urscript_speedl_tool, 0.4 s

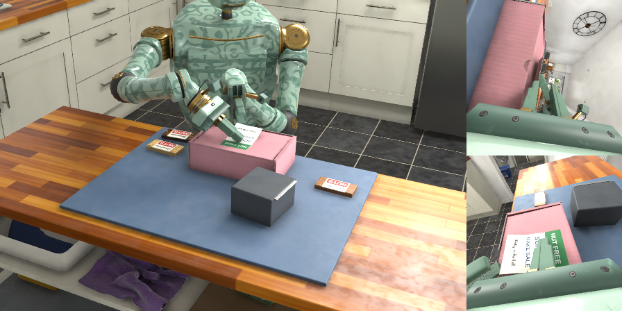R 23 669 1362, 76 57 -32, -38 -1 -93, 0. L 31 653 1455, 12 10 -99, -4 -99 -11, 22. Base. Camera 774, 1 47 88, 100 -1 0

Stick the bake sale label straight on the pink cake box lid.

speedl(in_tool([-0.001, -0.114, 0.007, 0.00, 0.00, 0.00]), a=5) # right
rq_move(254) # right
speedl(in_tool([0.099, 0.084, -0.079, 0.20, -0.02, 0.00]), a=5) # left
rq_move(116) # left
set_base([0.000, 0.000, 0.000])
